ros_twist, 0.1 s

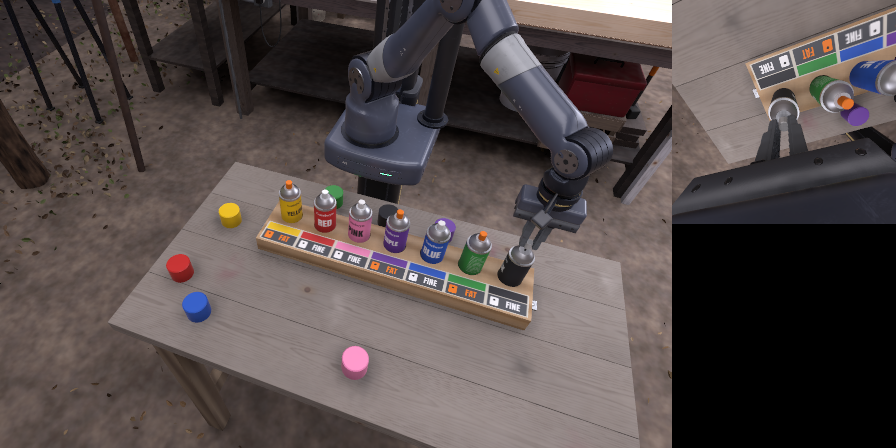R 377 440 167, 0 0 -100, 0 -100 0, 14. Base. Camera 1019 262 820, -62 -23 -75, -37 93 2

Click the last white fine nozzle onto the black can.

twist: {linear: {x: 0.007, y: 0.002, z: -0.023}, angular: {x: 0.00, y: 0.00, z: 0.00}}
gripper: {position: 0.007}
cmd_vel: {linear: {x: 0.000, y: 0.000}, angular: {z: 0.00}}
